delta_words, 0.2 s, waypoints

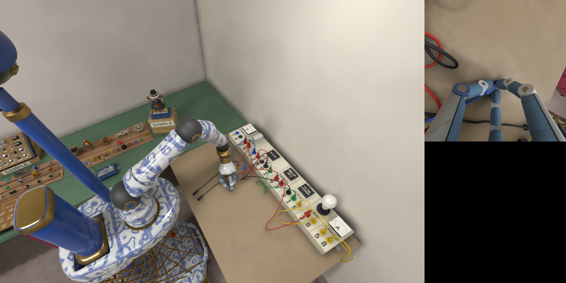R -4 1032 547, 11 85 -51, -76 -26 -60, 9, tips 0 -13 146, 9 5 146, -12 8 147. Base. Camera 1052, -8 76 64, 99 10 0

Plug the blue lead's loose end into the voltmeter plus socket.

R right 0 tipaway 0 close 9t500503499i497499499m503498499 B500500500
